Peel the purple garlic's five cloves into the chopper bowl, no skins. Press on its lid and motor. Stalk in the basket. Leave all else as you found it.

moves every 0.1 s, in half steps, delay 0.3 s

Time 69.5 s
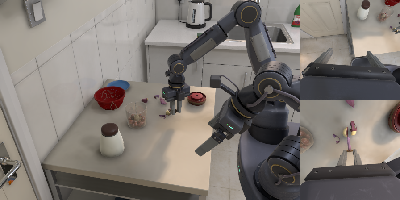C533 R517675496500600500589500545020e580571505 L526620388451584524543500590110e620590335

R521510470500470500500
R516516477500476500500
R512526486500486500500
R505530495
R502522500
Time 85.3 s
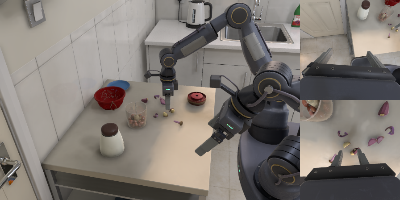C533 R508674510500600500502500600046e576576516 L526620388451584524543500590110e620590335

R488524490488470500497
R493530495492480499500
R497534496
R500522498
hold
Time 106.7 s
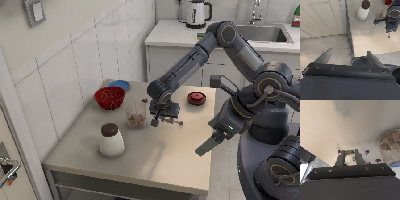C533 R507674481515587548404500530030e556586492 L526620388451584524543500590110e620590335

R502504475526474498500
R502504475524474500500
R502504475524474500500
R502504477525474502500
R502506477525474502500
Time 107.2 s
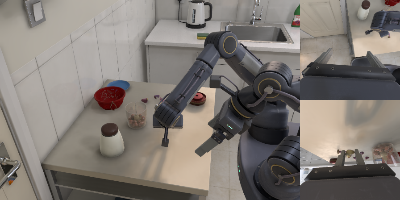C533 R507676474504572569400500505030e553590478 L526620388451584524543500590110e620590335

R502508479521478502500
R501512484517482503500
R501518492509490503500
R502522498
R502516502
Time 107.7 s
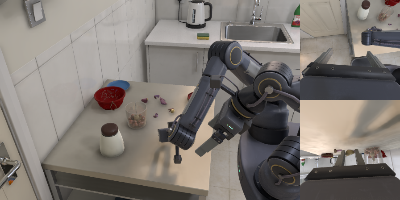C533 R507678467485555582402500482030e554594465 L526620388451584524543500590110e620590335

R502506502
hold
hold
R502500502500500500514
hold
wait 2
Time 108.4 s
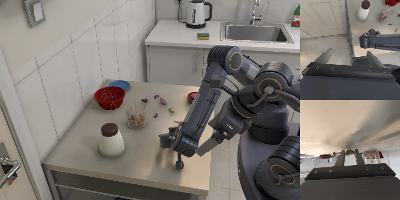C533 R507682466482553583402500479030e554597461 L526620388451584524543500590110e620590335

hold
hold
R502494500
R503476495
R505460491498500500468
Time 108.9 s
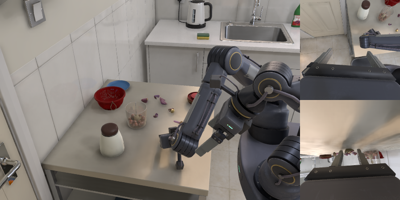C533 R507682466482553583402500479044e553597461 L526620388451584524543500590110e620590335

R505460493487500498500
R504468497475500494500
R503478504460500491500
R501484504447500489500
R501486504441500488500
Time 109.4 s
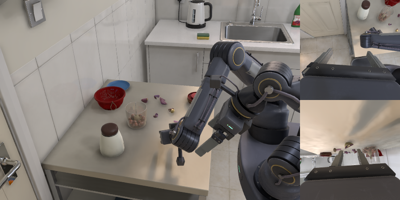C533 R507675464483556581402500479039e556592464 L526620387451584524543500590110e620590335

R503486504441500488500
R503486504441500488500
R501486504441500488500
R501488504445500487500
R501488504451500488500
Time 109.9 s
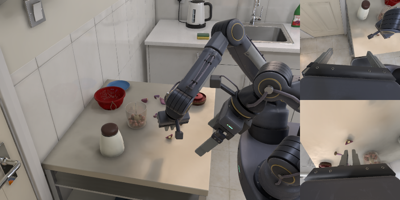C533 R507671465490588546402500479012e561582488 L526620388451584524543500590110e620590335

R503492504468502493500
R502496502486502498500
hold
hold
R502498502500500500500
